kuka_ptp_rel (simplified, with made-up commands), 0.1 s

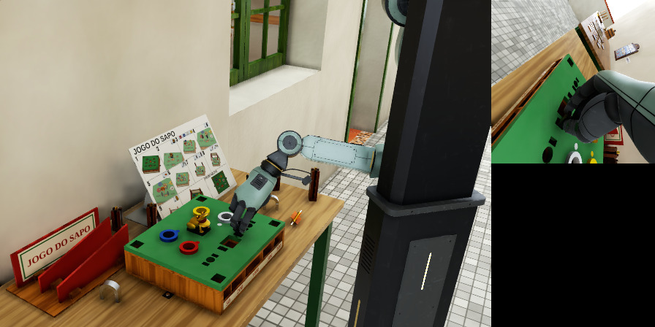R joints -64 -18 114 30 -65 -80, 156 366 136, 27 26 -93, -67 74 1, 8, tips 20 42 148, 31 69 150, 8 70 150, -14 50 69. Torso joints 834. Base. Camera -943 705 857, 87 -27 -42, -28 -96 4

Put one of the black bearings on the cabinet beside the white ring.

PTP_REL {A1 1.18, A2 2.66, A3 -1.63, A4 1.04, A5 -4.89, A6 1.90}
GRIP(0.0)
